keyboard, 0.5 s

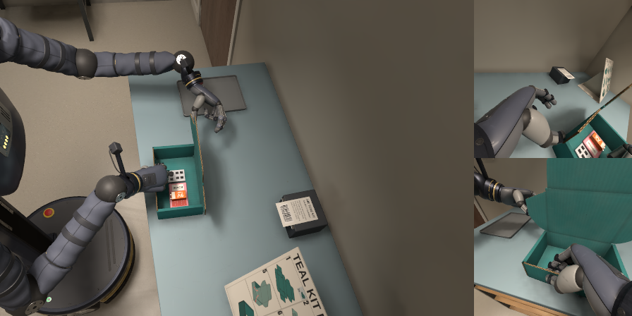R -127 959 489, -10 82 56, 98 -1 19, 0, tips 16 40 124, 24 52 125, 4 52 124, -12 52 122, -27 52 109. L 23 892 618, -8 50 -86, -100 -1 9, 54, tips 15 -12 125, 24 -82 126, 6 -82 125, -10 -40 66, -21 -39 60. Camera 1873, 12 86 49, 99 -14 0

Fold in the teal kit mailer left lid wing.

R> f1 L> a28 r1 s15 z3 thumb 1 2 0
